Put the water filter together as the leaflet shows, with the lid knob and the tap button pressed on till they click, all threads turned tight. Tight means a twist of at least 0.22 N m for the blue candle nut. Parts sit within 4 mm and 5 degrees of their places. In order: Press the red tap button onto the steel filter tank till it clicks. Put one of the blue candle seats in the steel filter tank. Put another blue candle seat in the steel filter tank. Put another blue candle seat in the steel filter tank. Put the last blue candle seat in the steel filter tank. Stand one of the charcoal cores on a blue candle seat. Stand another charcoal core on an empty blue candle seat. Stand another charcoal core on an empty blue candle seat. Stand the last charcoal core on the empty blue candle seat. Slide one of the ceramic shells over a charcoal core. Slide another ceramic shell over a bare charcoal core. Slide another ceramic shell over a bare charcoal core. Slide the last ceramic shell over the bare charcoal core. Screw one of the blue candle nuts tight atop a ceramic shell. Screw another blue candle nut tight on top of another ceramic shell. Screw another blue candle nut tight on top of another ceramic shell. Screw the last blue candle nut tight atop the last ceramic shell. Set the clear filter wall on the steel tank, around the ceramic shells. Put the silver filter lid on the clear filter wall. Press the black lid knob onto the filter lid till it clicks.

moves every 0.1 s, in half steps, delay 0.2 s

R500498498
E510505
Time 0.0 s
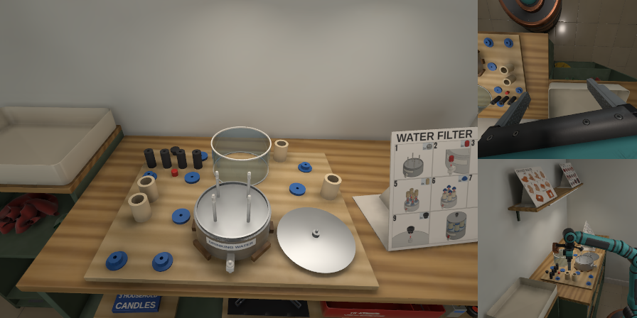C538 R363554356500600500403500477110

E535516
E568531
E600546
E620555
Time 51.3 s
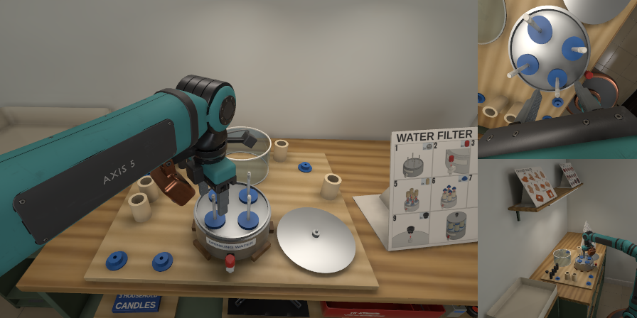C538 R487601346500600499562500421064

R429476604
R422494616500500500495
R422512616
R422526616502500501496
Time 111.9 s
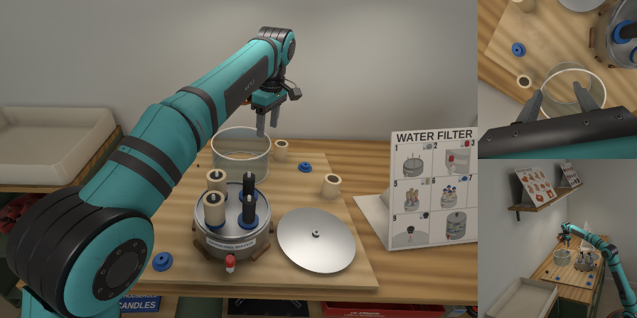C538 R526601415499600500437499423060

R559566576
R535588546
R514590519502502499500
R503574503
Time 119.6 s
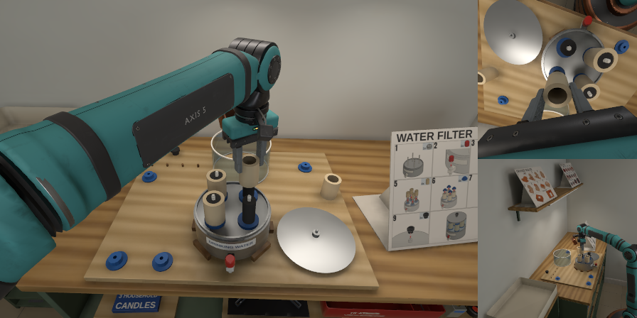C538 R508599364500600500412500453047

R498538499500500500500
R498526499500500500513
R498514499
hold
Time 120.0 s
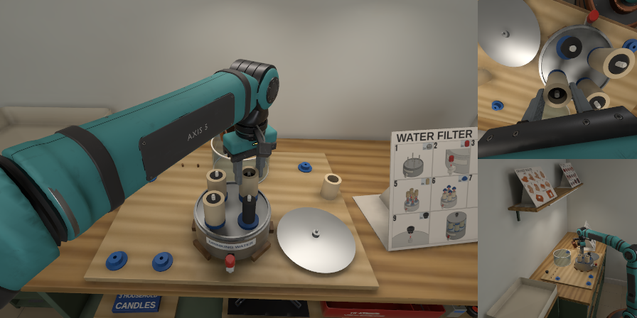C538 R508607364500600500412500453047

hold
hold
hold
R497464496
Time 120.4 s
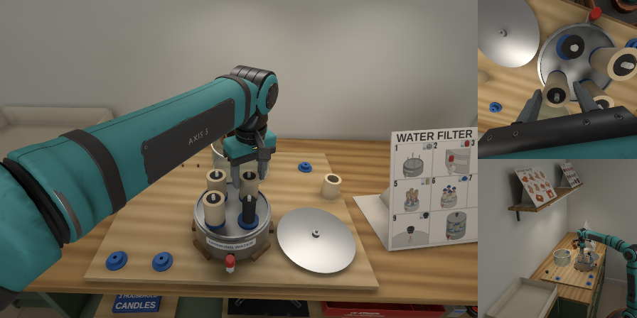C538 R508608364500600500412500453060

R501432498
R520404504
R545400513
R582424526
R612454537
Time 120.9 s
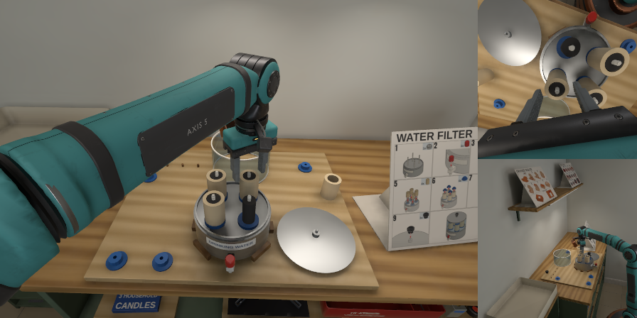C538 R509599365500600500412500453060

R633478544
R643490547
R646494549
R646496549
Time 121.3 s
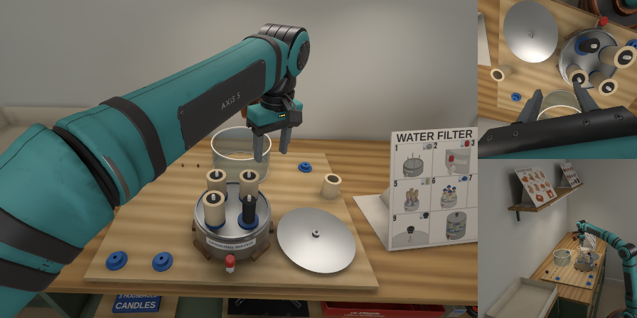C538 R526591371500600500412500453060

R646496549
R646498549
R645504546
R634520542
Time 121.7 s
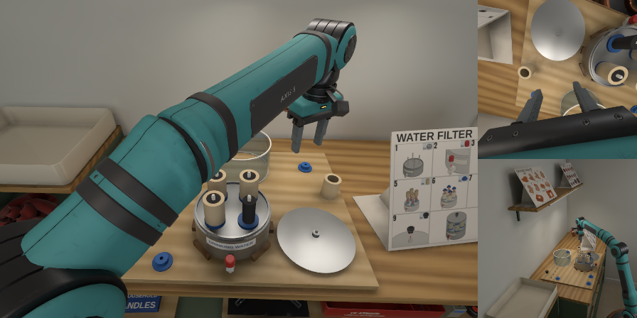C538 R549590379500600500412500453060

R599560530
R559600518
R524626506
R507632499
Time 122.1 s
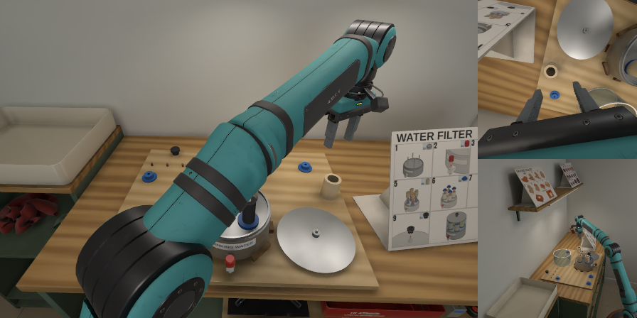C538 R569596385500600500412500453060

R501616498
R499590497
R497554496
hold
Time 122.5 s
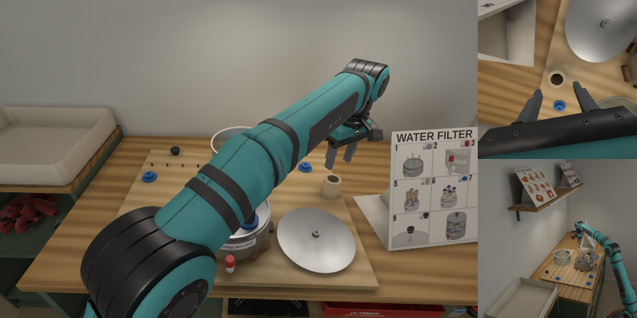C538 R570616386500600500412500453060

hold
hold
hold
hold
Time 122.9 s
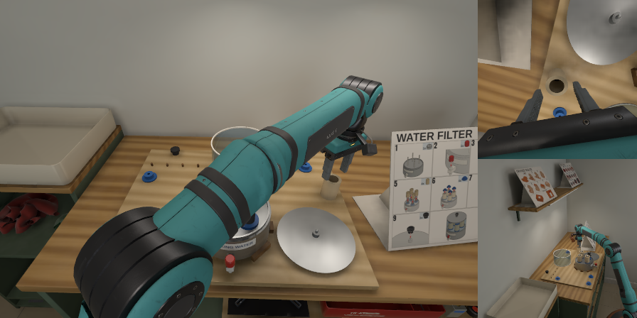C538 R570621386500600500412500453060

R500514500
R500530500
R500542500
R498542499
R498534499
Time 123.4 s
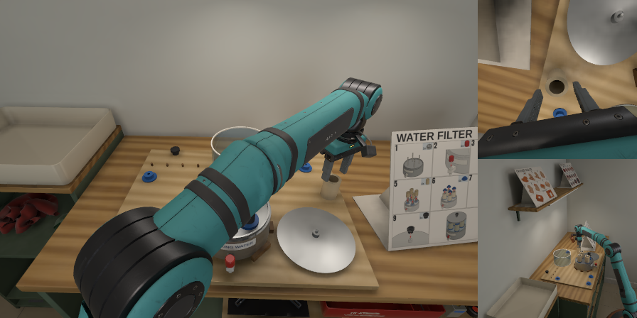C538 R571624386500600500412500453060

R498524499
R499514497
R499506497
hold
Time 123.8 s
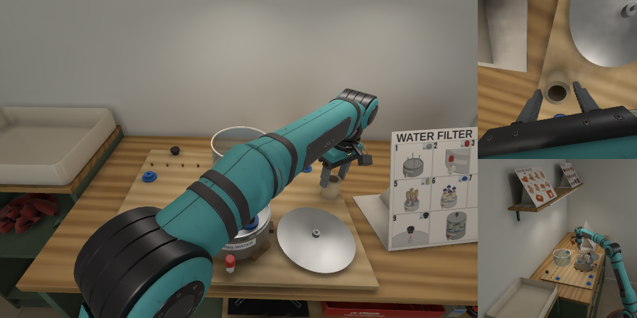C538 R570629386500600500412500453060

R499498497500500500480
hold
hold
hold
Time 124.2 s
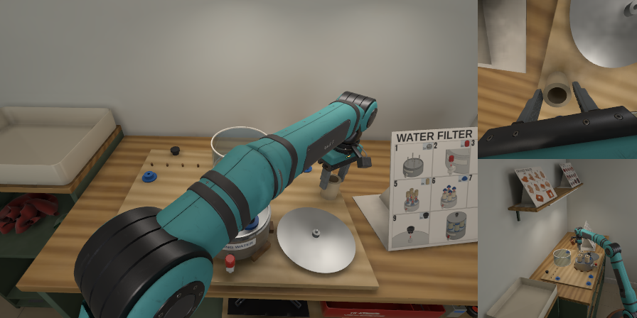C538 R571630386500600500412500453047

hold
R498496499500500500490
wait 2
R496472495
R488446489
R460422472
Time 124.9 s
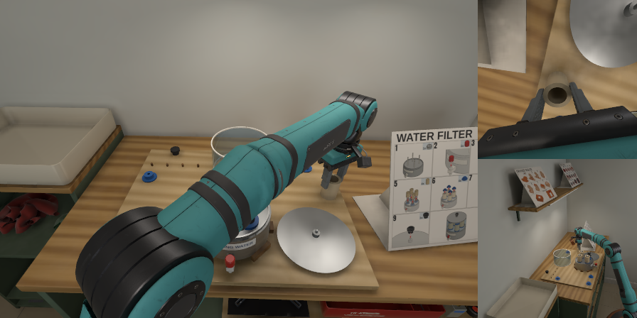C538 R571630386500600499412500453047

R431412454
R408410439
R396412431
R391416428
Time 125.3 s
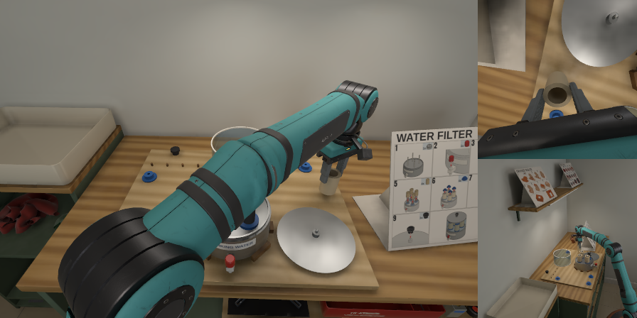C538 R564619382500600500412500453047

R389418427
R388418426
R388416424
R388418424
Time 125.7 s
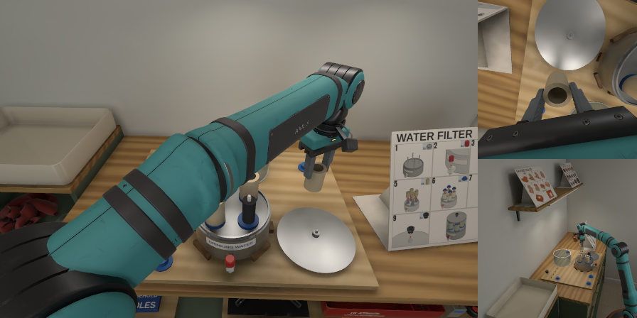C538 R548607371500600500412500453047

R388418424
R388418424
R388420424
R387436424
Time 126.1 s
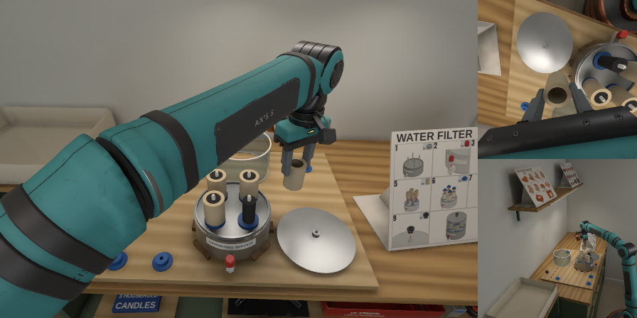C538 R530594360500600500412500453047

R389456427
R409486440
R437508457
R465516477
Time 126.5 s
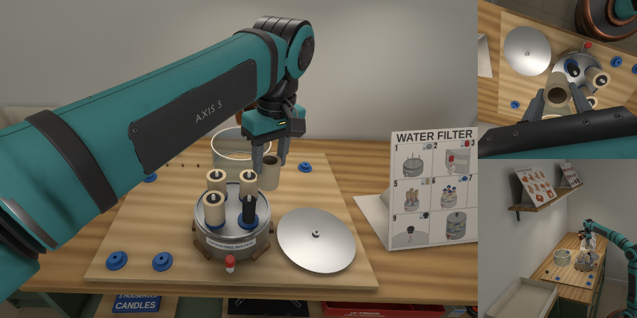C538 R513585349500600500412500453047

hold
R492504494
hold
hold
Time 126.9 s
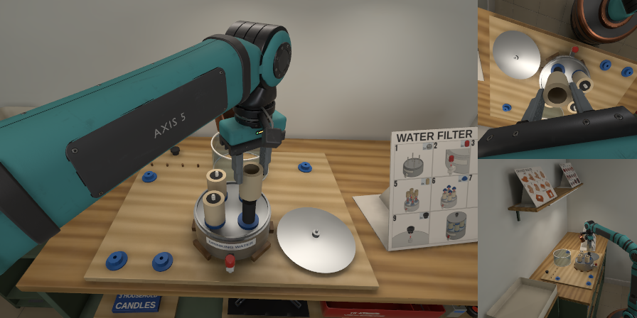C538 R507587345500600499412500453047

hold
R499506497
R499514497
R499522497
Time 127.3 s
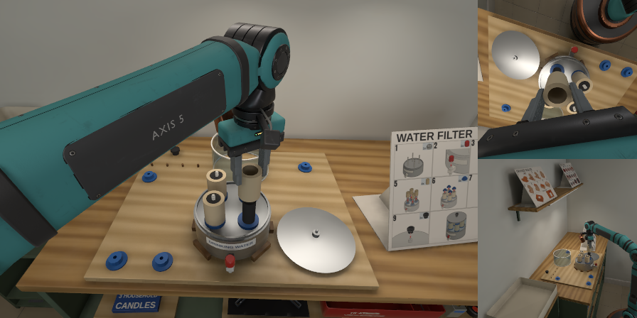C538 R507588345500600499412500453047

R499522497
R499520497
R499516497
hold
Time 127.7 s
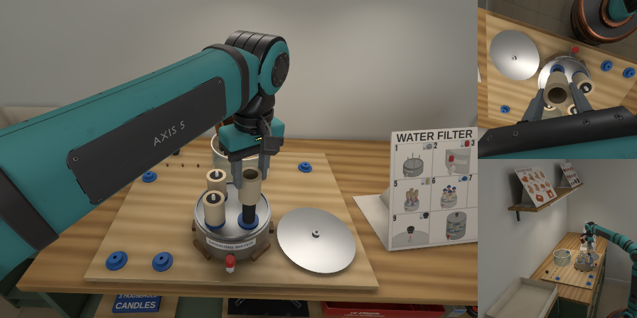C538 R507591345500600499412500453047

hold
hold
hold
hold
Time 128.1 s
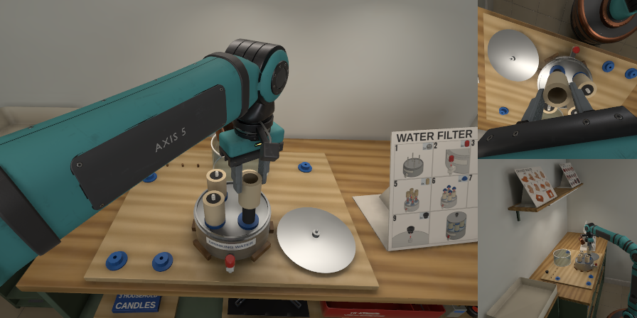C538 R507593345500600500412500453047

hold
R497514496
R499532497
R499550497
R499558497
R498558499
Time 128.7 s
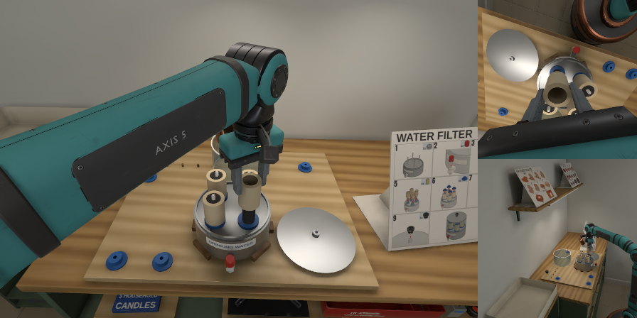C538 R507596345500600499412500453047

R496552498
R498540499
R499526497500500500513
R499514497
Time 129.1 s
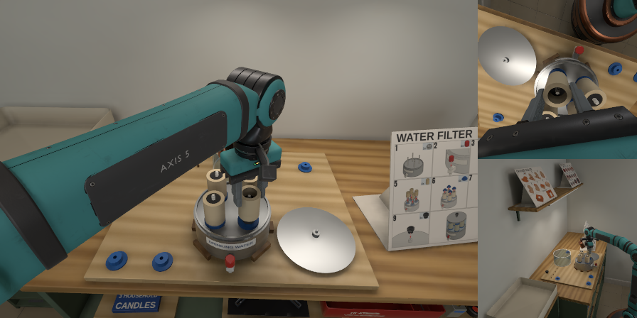C538 R507604345500600499412500453047

hold
hold
hold
hold
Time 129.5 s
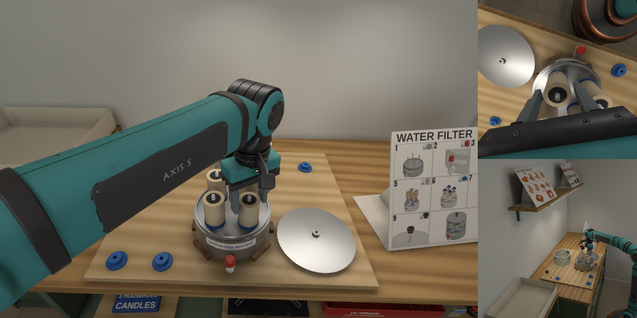C538 R507608345500600499412500453060

R499466497
R495434497501498498500
R480406491501490498500
R456402485500480500494
R420424474500462500500
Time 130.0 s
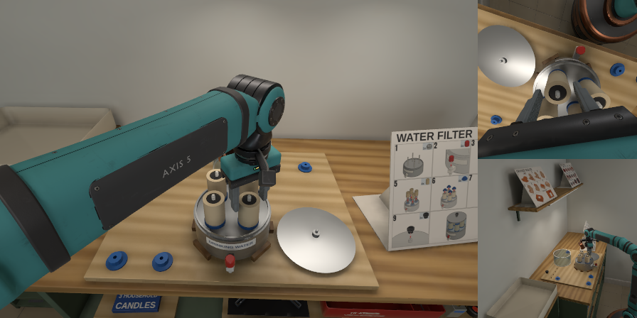C538 R507603345500600499412500452060

R390456466500446500493
R367480458500436500500
R359496457500432500495
R364516458501434501500
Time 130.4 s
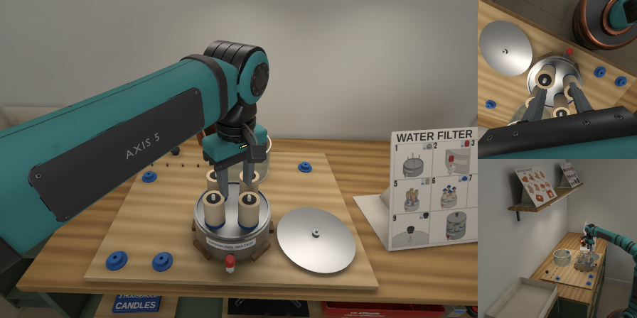C538 R495592341501600500424500435047

R372542462501438501500
R393576467500446503500
R412604472499456503500
R428624479499464503500
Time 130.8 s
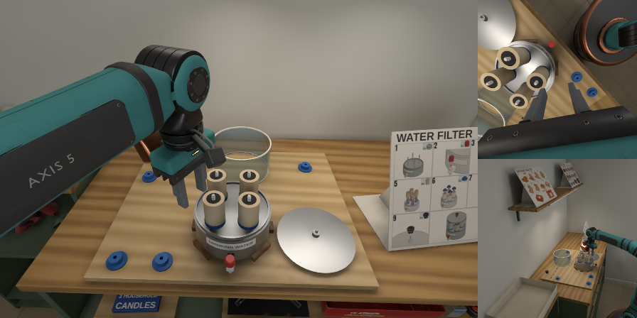C538 R474595335501600500451501413042

R436630480500470500500
R443630481500472500500
R449624481500476500500
R462606486501482502500
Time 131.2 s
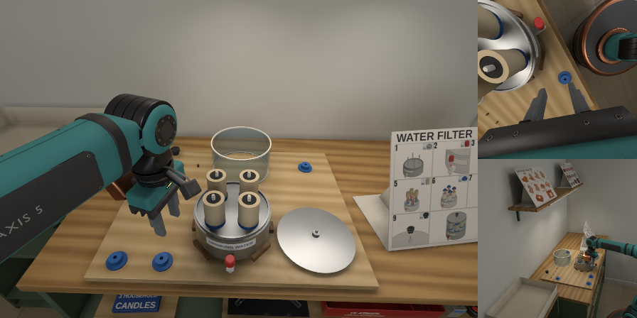C538 R463614332501600500469500405042

R477582490501488502500
R488550495
hold
hold
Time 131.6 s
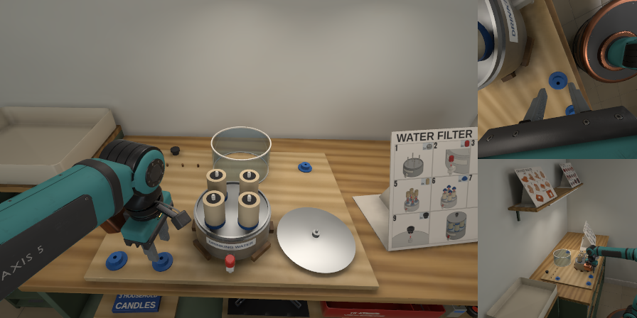C538 R457631330500600499479500402042

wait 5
R500500498
hold
hold
hold
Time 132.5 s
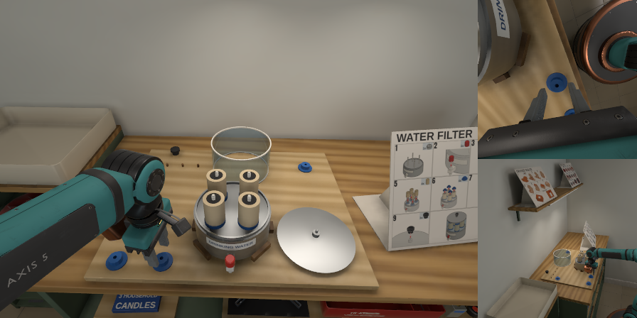C538 R457633330500600500479500402042

hold
R502510500
R502524500
R502532500
R500532498
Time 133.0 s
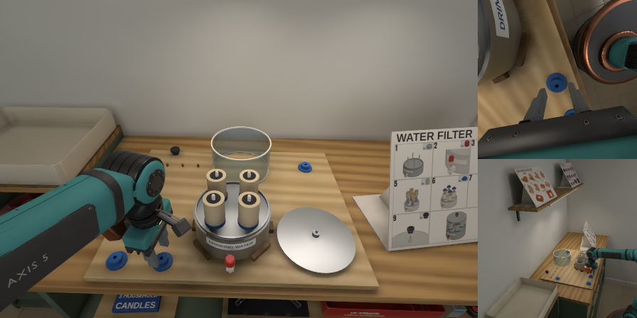C538 R457634330500600500479500402042

R500526498
R500518498
R500510498
R500504498
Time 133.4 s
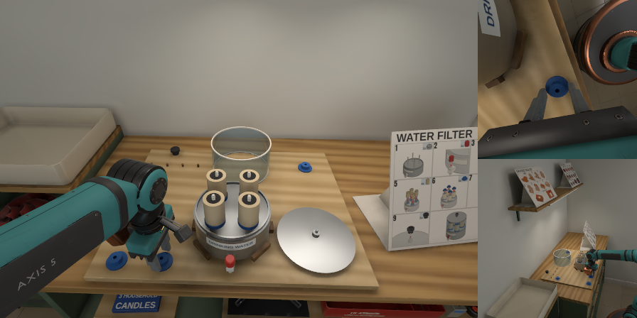C538 R457638330500600500479500402042

hold
R500500498500500500479
R500498498
hold
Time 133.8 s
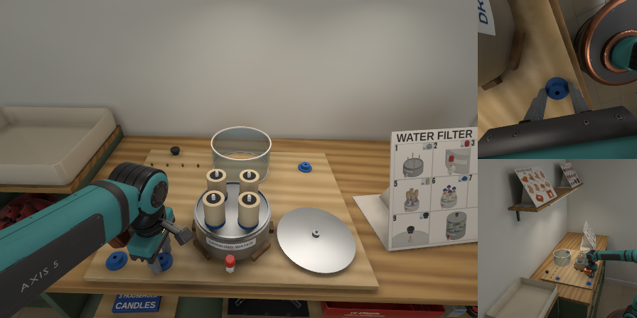C538 R457640331500600500479500402042

hold
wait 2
R502474500502498500490
R504448501502496500500
R518416507502484500500
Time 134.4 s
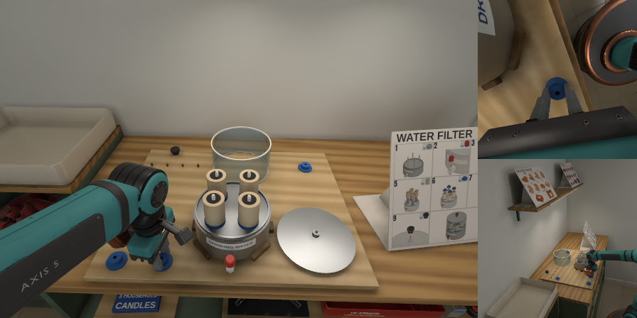C538 R457640331500600500479500402027

R531394514500468500500
R546380520500454500500
R556374525498446500500
R560372526500444498500
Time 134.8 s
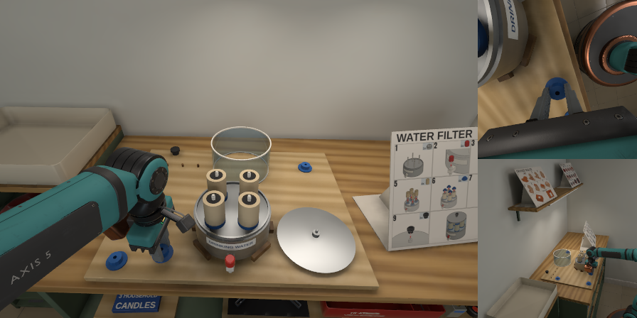C538 R460627332500600500490500401027

R562372528500440498500
R566376530500436498500
R573384534500430500500
R587414539498418500500
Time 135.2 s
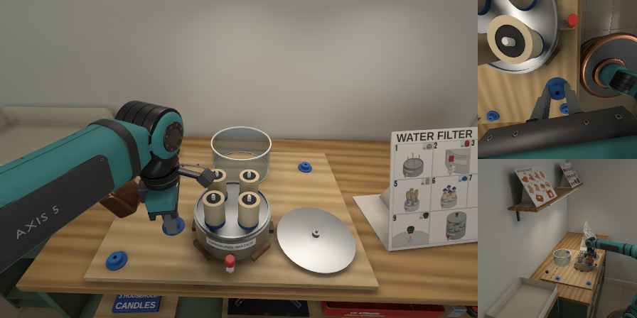C538 R469608336500600501520500402027

R595446545498410499500
R582486538498422499500
R559510527501442498500
R531516513501466498500
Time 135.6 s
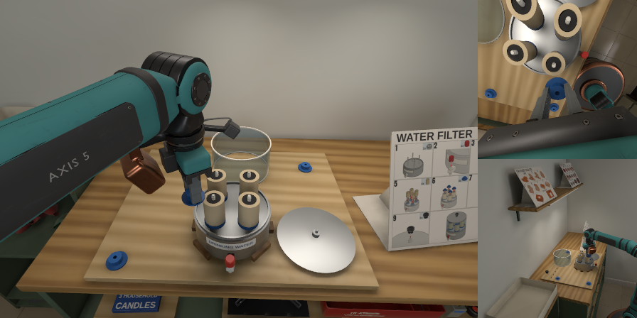C538 R482595343500600500560500420027

R514510503
hold
hold
hold
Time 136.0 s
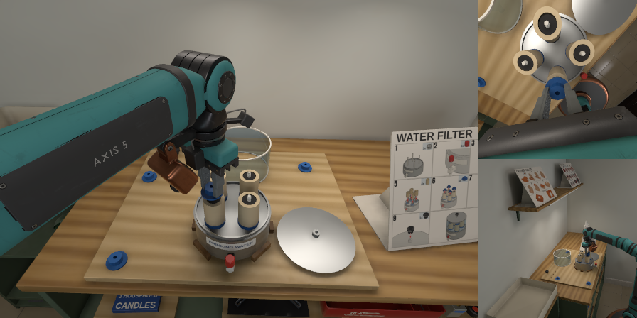C538 R488597346500600500574500433027

hold
R497504497
R497510497
R497514497
R499512499
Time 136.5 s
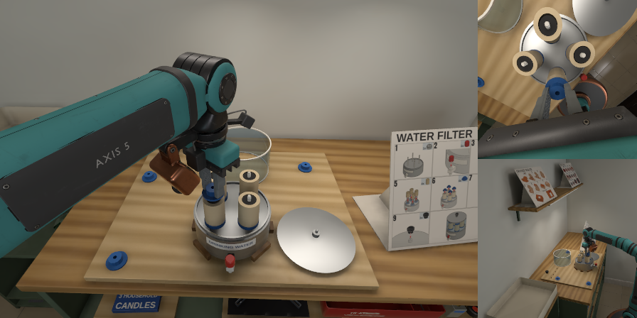C538 R488598346500600500575500433027

R499508499
hold
hold
hold
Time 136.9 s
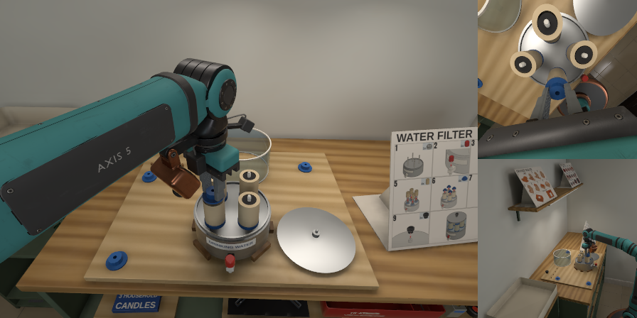C538 R488600346500600500575500433027

hold
R499502499
R499506499500508500500
R500506497500546500500
R500506497500592500500
R500506497500628500500
